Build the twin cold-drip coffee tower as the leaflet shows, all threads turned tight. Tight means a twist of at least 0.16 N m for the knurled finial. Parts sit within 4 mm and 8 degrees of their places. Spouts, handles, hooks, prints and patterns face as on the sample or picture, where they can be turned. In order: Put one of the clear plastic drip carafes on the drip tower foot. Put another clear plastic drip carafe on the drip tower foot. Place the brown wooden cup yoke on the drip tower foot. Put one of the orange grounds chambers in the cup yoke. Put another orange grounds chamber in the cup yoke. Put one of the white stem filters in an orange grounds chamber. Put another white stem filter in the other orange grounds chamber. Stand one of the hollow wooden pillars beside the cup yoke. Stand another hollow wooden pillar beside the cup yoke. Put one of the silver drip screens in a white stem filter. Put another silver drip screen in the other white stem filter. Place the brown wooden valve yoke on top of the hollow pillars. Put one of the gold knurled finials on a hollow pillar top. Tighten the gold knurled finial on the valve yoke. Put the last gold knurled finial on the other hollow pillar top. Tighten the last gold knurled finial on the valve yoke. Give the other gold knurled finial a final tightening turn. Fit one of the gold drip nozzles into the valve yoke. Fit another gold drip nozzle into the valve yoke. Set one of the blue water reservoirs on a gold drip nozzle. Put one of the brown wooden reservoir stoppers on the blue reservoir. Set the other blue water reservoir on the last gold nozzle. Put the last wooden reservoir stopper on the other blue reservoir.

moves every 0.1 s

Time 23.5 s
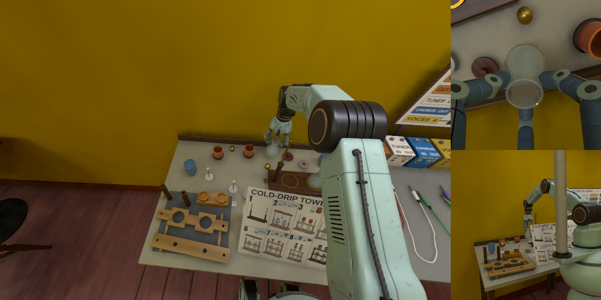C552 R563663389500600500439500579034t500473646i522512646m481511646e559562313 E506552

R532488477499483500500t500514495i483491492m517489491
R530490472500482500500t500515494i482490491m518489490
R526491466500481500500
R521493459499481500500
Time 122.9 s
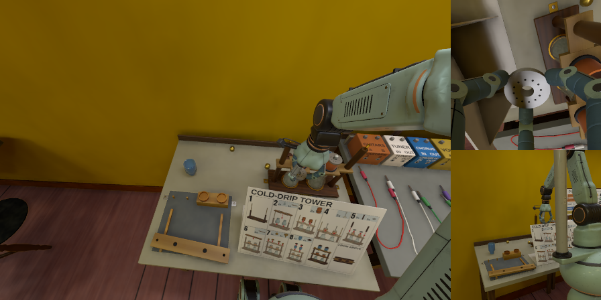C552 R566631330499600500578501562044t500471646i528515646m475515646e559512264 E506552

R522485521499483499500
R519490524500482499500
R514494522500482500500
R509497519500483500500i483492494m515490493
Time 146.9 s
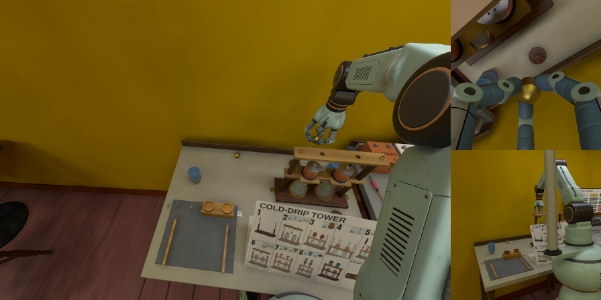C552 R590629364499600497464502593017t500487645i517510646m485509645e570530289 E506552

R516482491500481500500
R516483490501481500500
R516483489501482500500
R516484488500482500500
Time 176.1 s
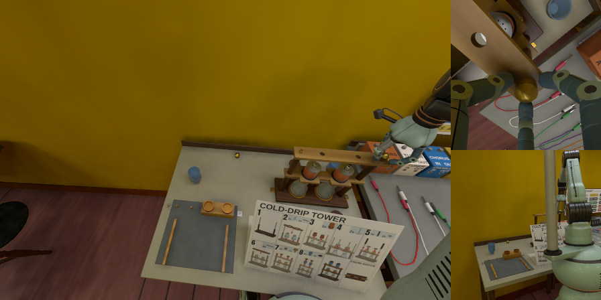C552 R628617335499600500595501531034t500476646i521512646m478513647e580520272 E506552

R500500500500444500500
R500500500500445500500
R500500500500446500500
R500500500500446500500
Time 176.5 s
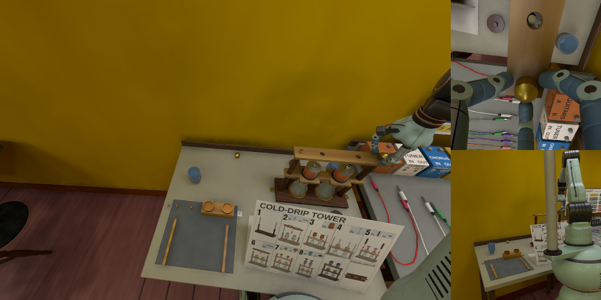C552 R628617335499600500541500591034t500476646i521512646m478513647e580520271 E506552

R500500500500446500500
R500500500500445500500
R500500500500445500500
R500500500500446500500
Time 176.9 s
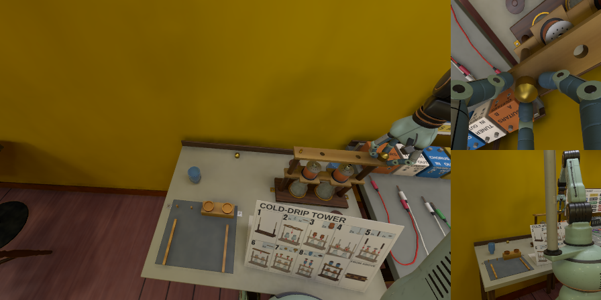C552 R628617335499600500469500595034t500476646i521512646m478513647e580520271 E506552

R500500500500445500500
R500500500500445500500
R500500500500445500500
R500500500500446500500
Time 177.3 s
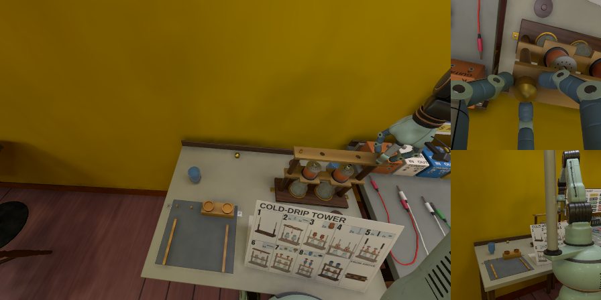C552 R628617335499600500405499531034t500476646i521512646m478513647e580520272 E506552

R500500500500445500500
R500500500501449500500
R500500500501469500500
R500500500500488499500
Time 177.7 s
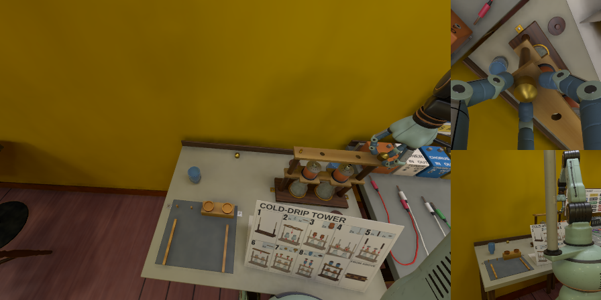C552 R628617335499600500404499473034t500476646i521512646m478513647e580520271 E506552

hold
hold
Rt500505500i496498500m504497500
hold
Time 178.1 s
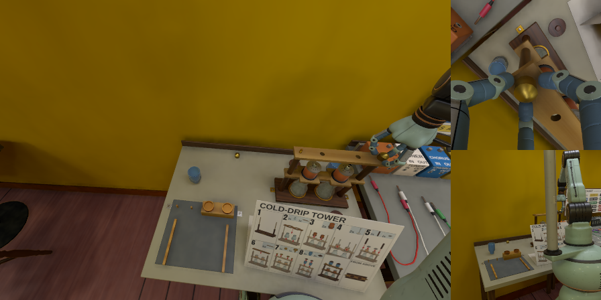C552 R628617335500600500404500472032t500476646i521512646m479512647e580520271 E506552

Ri496498500m504498500
Rt500505500i496498500m505498500
Rt500505500i496498500m505498500
Rt500499500i496497500m502499500
Rt500506497i493495496m508495496
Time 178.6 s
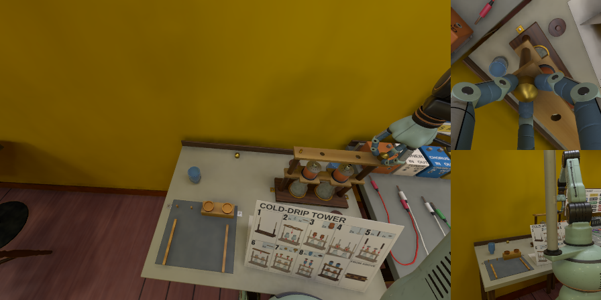C552 R628617335500600500404500472023t500481647i516510647m483510648e580520271 E506552

Rt500518490i478487486m523486485
Rt500529483i468481474m534481473
Rt500523487i474485481m528484480
R500499500500504500500m526484481
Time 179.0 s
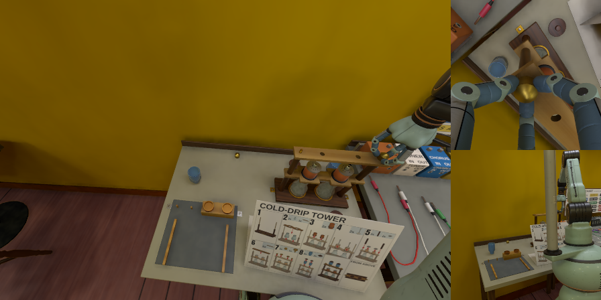C552 R628617335500600500404500472018t500483646i514509646m485510646e580520271 E506552

R500499500500523500500i475484482m526483481
R500499500500544500500t500522488
R500499500500553500500t500523487i473483480m527482479
R500499500500554500500t500526484i470481476m530480475
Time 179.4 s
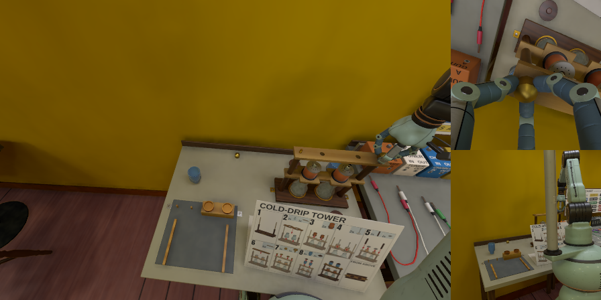C552 R628617335500600500407500537018t500483646i514509646m485510646e580520272 E506552

R500499500500555500500t500529481i467480472m533478471
R500499500500555500500t500530480i466479470m534478469
R500499500500555500500
R500499500500555500500t500525485i471482477m529480477
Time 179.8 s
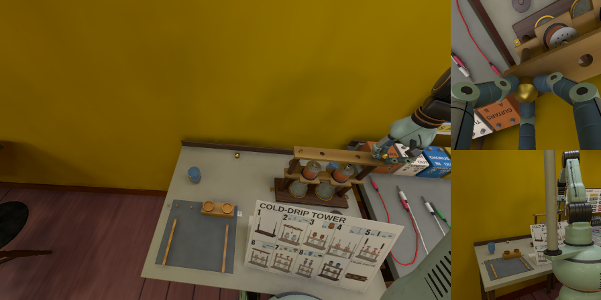C552 R628617335500600499464500593018t500483646i515508646m487511645e580520272 E506552

R500499499501555500500t500521488i474485482m523481482
R500499499501556500500t500524486i470484478m525478479
R499499500500555501500t500527483i465484473m528476475
R498499500500553501500t500530481i461484469m529474472
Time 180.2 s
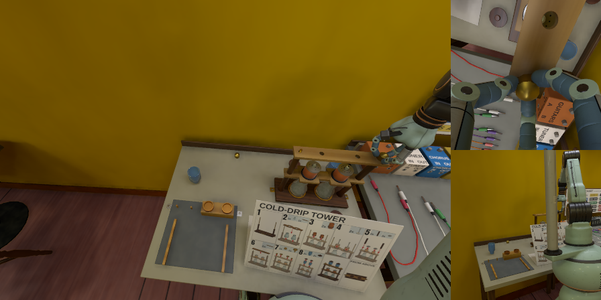C552 R628617335499600500544501590018t500483646i520504646m490510645e580520272 E506552

R497499501500545500500i458486468
R497499502500534500500i457488469m526475474
R497499502500529500500i456490469m524473475
R499499501500526500500t501527483i461494473m524471475
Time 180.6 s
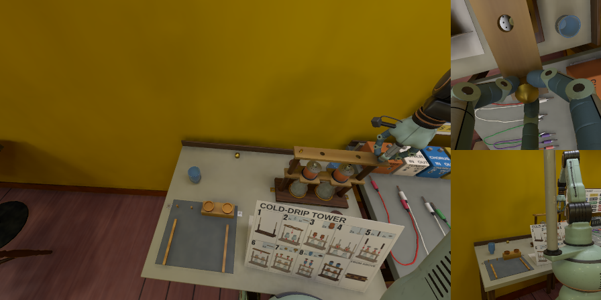C552 R628617335499600499583501556017t500484645i517500645m490514645e580520272 E506552

R500499501500516500500t501527482i461495473m524468473
Rt501529481i459496471m524466471
Rt501529481i459498471m524464470
Rt501529481i459499471m523463470
Rt501522487i465497478m521469477
Rt500508496i489498495m508491495
Rt500499500i501500500m499501500
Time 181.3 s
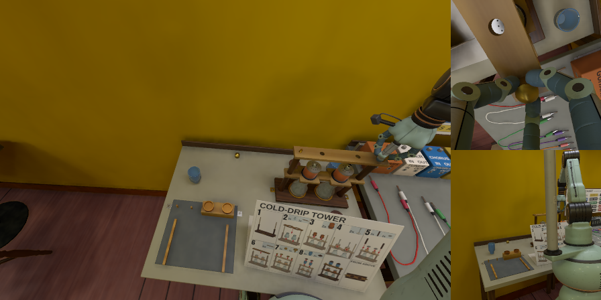C552 R628617335499600499587501549019t500483645i518498645m491516645e580520272 E506552

Rt500497500i502502500m497501500
Rt500496500i503503500m495502500
Rt500493500i505508501m492501501
Rt500493500i504512501m490497501
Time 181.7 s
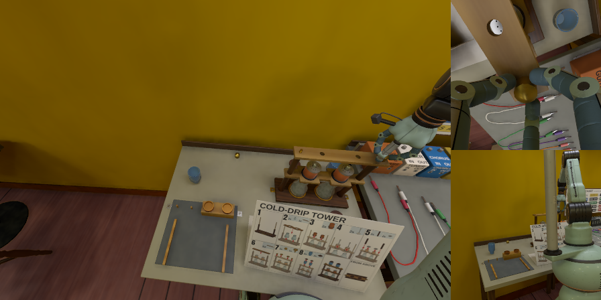C552 R628617335499600499588501548027t500479646i521501645m487517645e580520272 E506552

Rt500496501i501510502
R500500499500496500500m495496501
R500500500500477500500i499503501
R500500500501456500500
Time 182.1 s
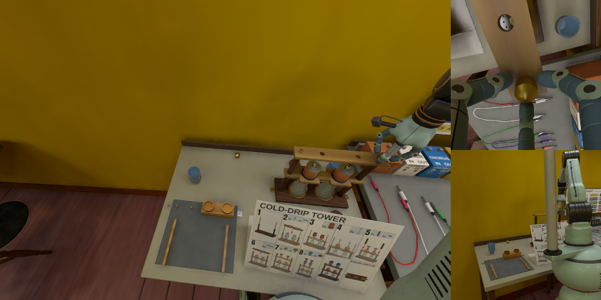C552 R628617335499600500573501568034t500475647i522512647m479513647e580520272 E506552

R500500500500448500500
R500500500500446500500
R500500500500445500500
R500500500500449500500
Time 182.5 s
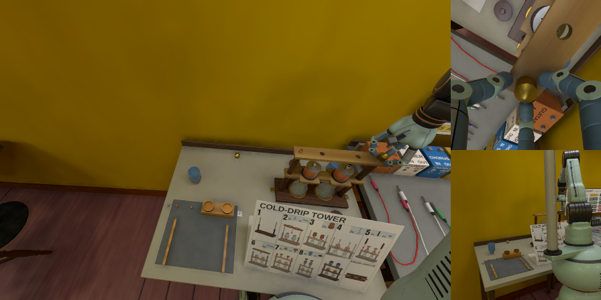C552 R628617335499600500500500600034t500475647i522512647m479513647e580520272 E506552

R500500500500469500500
R500500500500489500500
hold
hold
Rt500505500i495498500m504497500
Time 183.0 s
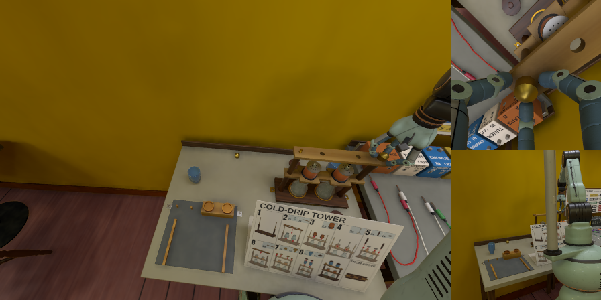C552 R628617335499600500481500598034t500475647i522512647m479513647e580520272 E506552

hold
Rt500505500i495497500m504497500
Rt500505500i495497500m504497500
Rt500505500i495497500m504497500
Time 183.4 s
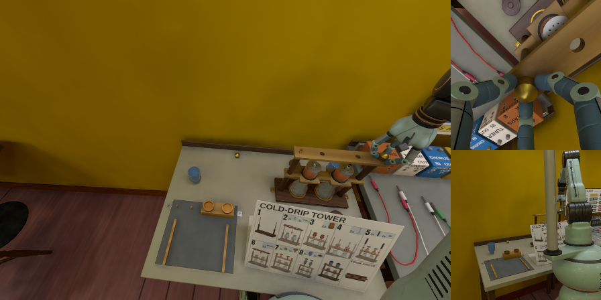C552 R628617335499600500481500598023t500481647i517510647m483510647e580520272 E506552

Rt500501500i499499499m505497500
Rt500507497i490494495m509495496
Rt500519490i476486484m523487485
Rt500524486i470483478m528484478
Ri471484480m527484480
hold
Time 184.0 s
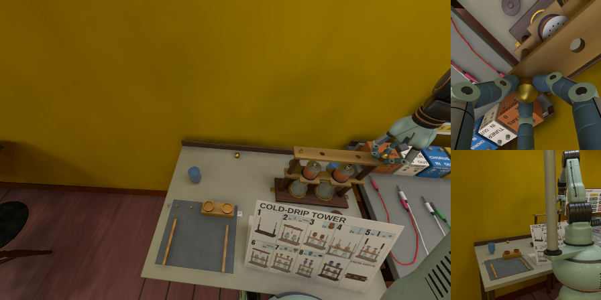C552 R628617335499600500481500598018t500483646i515508646m485509646e580520272 E506552

Rt500521488
R500499500500502500500
R500499500500512500500
R500499500500522500500
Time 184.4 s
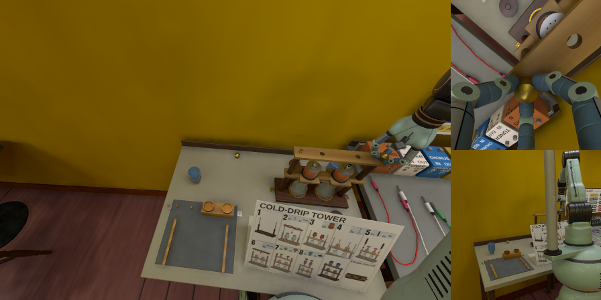C552 R628617335499600500494500600018t500483646i516506646m486510646e580520272 E506552

R500499500500526500500t500523487i469486479m528482479
R500499500500527500500t500525484i465486474m529479475
R500499500500527500500t500528482i461486470m531476471
R500499500500526500500t500529481i458488468m530473469
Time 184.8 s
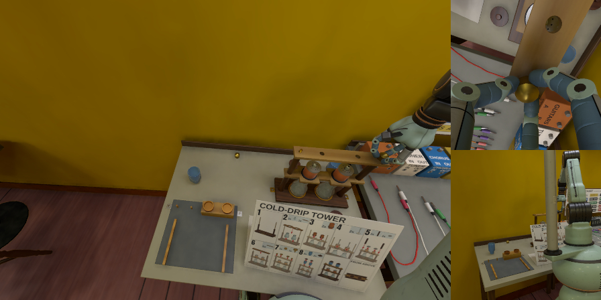C552 R628617335499600500533501594019t500484645i519501646m491514645e580520272 E506552

R499499501500517500500i457490468m528471470
Ri456494469m525468471
Ri456497470m524466470
hold
Rt501522487i463497477m523472476
Rt500508497i488497495m508491495
Rt500499500i501500500m499500500
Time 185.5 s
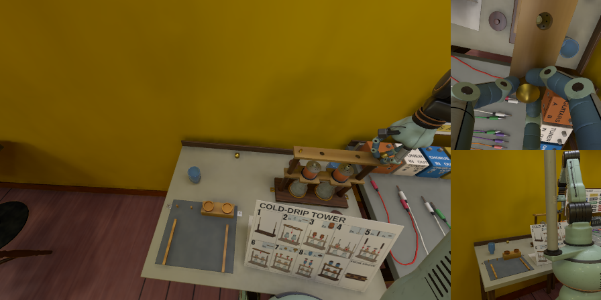C552 R628617335499600499542501591019t500484645i518498645m492516645e580520272 E506552

Rt500497500i502502500m497501500
Rt500496500i503503500m496502500
Rt500485500i512514501m484505501
Rt500482500i511516501m481502501
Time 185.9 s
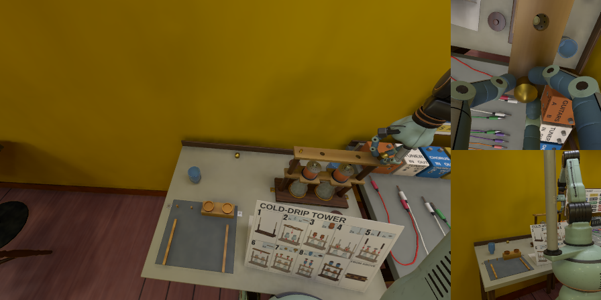C552 R628617335499600500543501591029t500477646i523501645m487518645e580520272 E506552

Rt500488500i507514501m485500501
Rt500497500i502508500m492498500
Ri499503500m498498500
Ri499502500
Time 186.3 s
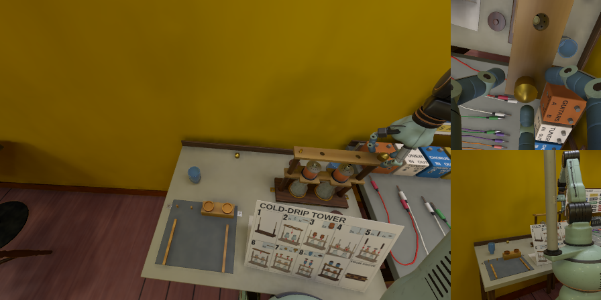C552 R628617335499600500542501591051t500466646i529515646m472518646e580520272 E506552

hold
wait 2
R500498500
R500490500
R499482501
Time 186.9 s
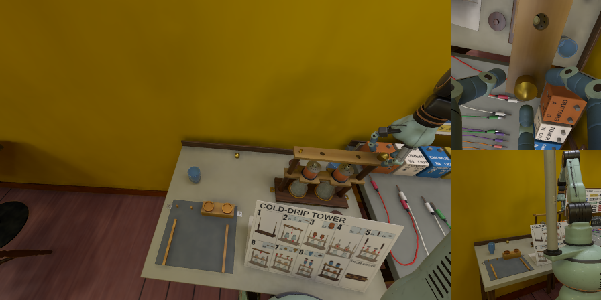C552 R628615335499600500542501591050t500467646i529516646m472517646e580520271 E506552

R494478505
R487478512500499500500
R476488522500498500500
R466501530500498500500
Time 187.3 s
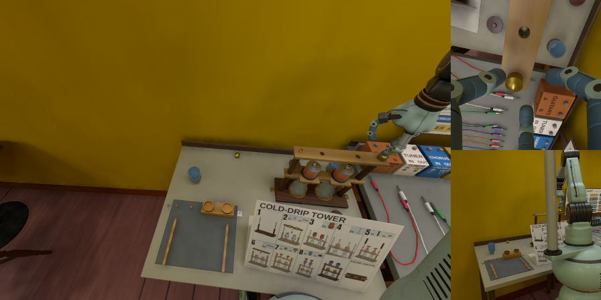C552 R622607341499600500541501591050t500467646i529516646m472517646e577519272 E506552

R462509532500498500500
R461512532500497500500
R460515530500496500500
R459518528501496500500
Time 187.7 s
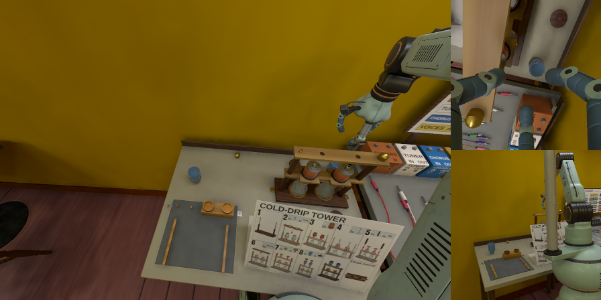C552 R605612355500600499537501593050t500467646i529516646m472517646e573523279 E506552

R459521525501496501500
R459523523501496501500
R459525521500496500500
R459527519500496500500
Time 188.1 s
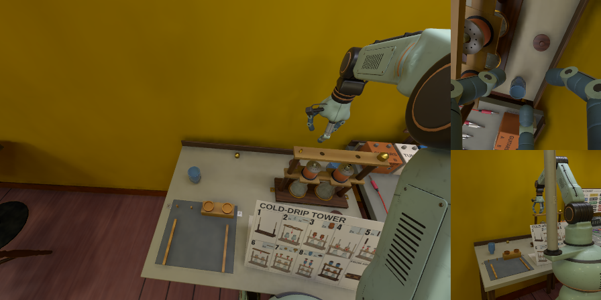C552 R587622365500600499531501595050t500467646i529517646m472517646e567528287 E506552

R459529517501496501500
R460530515501496501500
R461531514500496500500
R460532514500496500500
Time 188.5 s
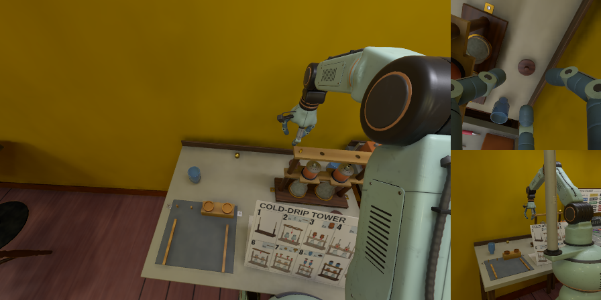C552 R569636372500600499525501597050t500467646i529517646m472517646e561535295 E506552

R461531514501497500500
R461533514501497501500
R461533514500496501500
R462533513500496500500
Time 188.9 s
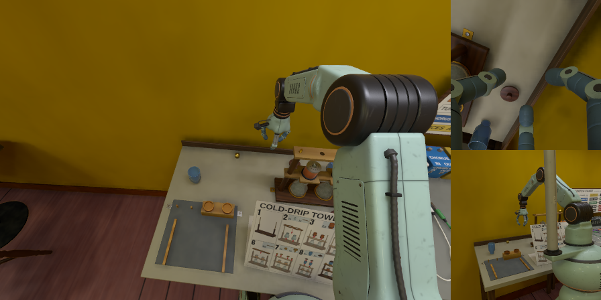C552 R551650378500600499520501598050t500467646i529517646m472517646e554545303 E506552

R462533513501496500500
R461533514501497501500
R462533514501497501500
R462534513500497500500
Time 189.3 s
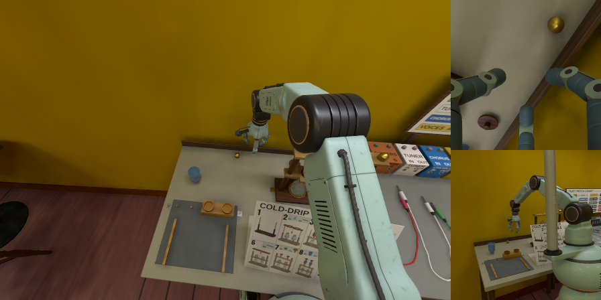C552 R535665384500600499515501599050t500467646i529517646m472517646e545558311 E506552

R464532512500497500500
R467530511501498500500
R475523509
R483516506501499501500
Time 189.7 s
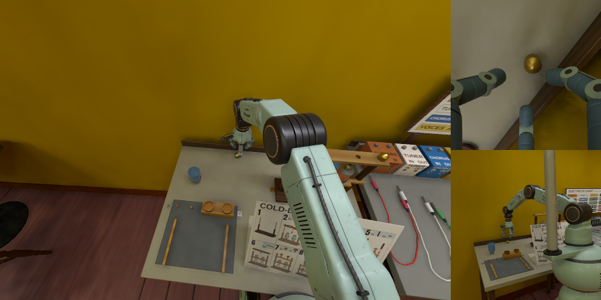C552 R521677389500600499512501599050t500467646i529517646m472517646e537573315 E506552

R492507503
R498502501
R500499500500500500500
hold
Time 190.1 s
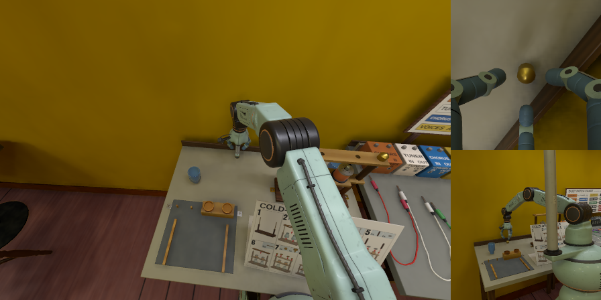C552 R518679390500600499511501599050t500467646i529517646m472517646e536576316 E506552

hold
R501507501t500504500i496498500m503497500
R501514501
R500518501
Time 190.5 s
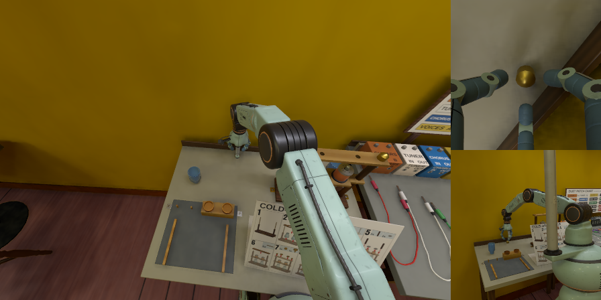C552 R519683390500600499511501599044t500470646i526515646m474515646e536578316 E506552

R500518500t500504500i496498500m503498500
R500515500i496498500m503498500
R500511500t500504500m503498500
R500506500t500504500i496498500m503498500
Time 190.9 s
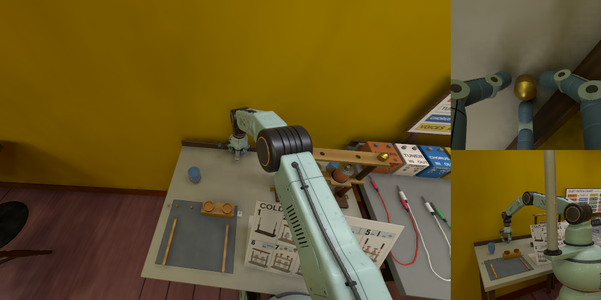C552 R518689390500600499511501599036t500474646i522513646m477513646e536583317 E506552

Ri496498500m503498500
Rt500504500i497498500m503498500
Rt500504500i496498500m503498500
Ri496498500m504498500
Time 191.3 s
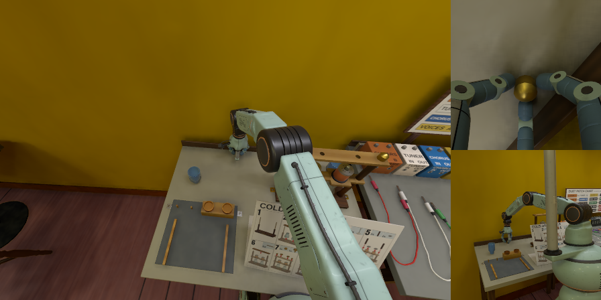C552 R519689390500600499511501599027t500479646i518511646m480511646e536583317 E506552

Rt500504500i496498500
Rt500504500i496497500m504498500
Rt500499500i500499500m504498500
Rt500501500i499499500m501500500
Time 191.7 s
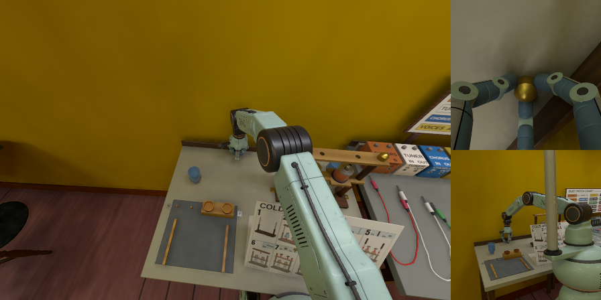C552 R519689390500600499511501599023t500480647i516510647m483509647e536583317 E506552

Rt500512495i484491491m515492492
R500499500t500523488i472484481m525485482
R501491499500498500500t500523487i472484479m526485481
R503480497500496500500t500521488i473485481
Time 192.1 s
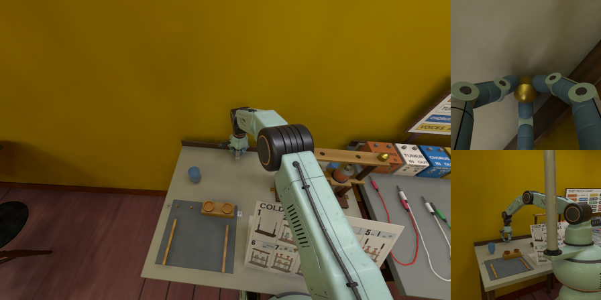C552 R519688390500600499510501599019t500483646i514508646m484509646e536582317 E506552

R506473494500492500500m526485482
R510470490500486500500t500521488i472485480m528484480
R512470488500483500500t500524485i469483476m531482476
R512471488500482500500t500527483i466481472m534480472
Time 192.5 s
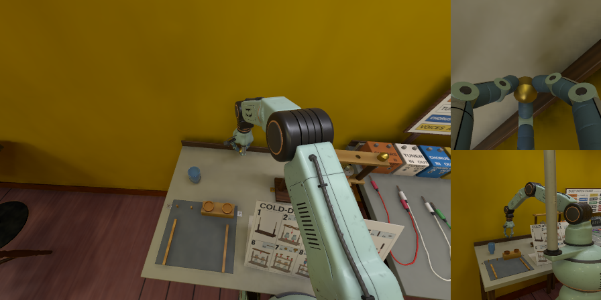C552 R523674386499600500488500599018t500483645i514508646m484509646e539568314 E506552

R511473488499482500500t500528482i465481470m535479470
R511475489499482499500
R510477490500483499500
R510478490500483500500
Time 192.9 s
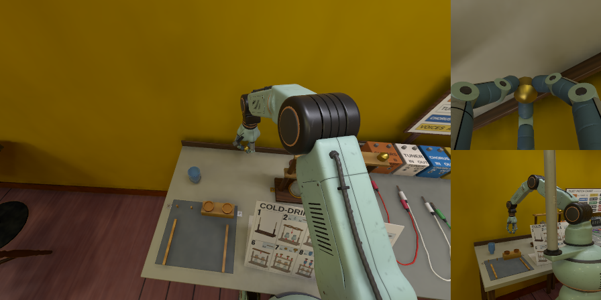C552 R528663381500600500462500592018t500483645i514508645m484509645e542556309 E506552

R509479490499482500500
R509480490499482500500
R509480491500483500500
R509480491500483500500
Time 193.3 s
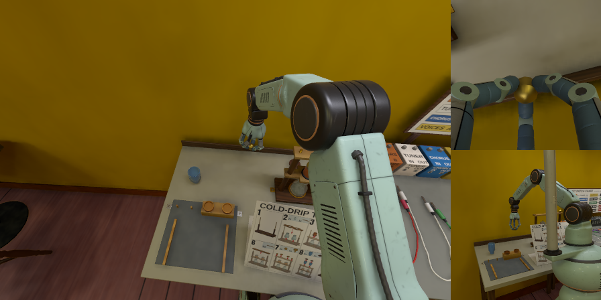C552 R532654376499600500438500579018t500483645i514508645m484509645e544547304 E506552

R509480491499482500500
R509481491499482500500
R509481491500482500500
R509481490500482499500
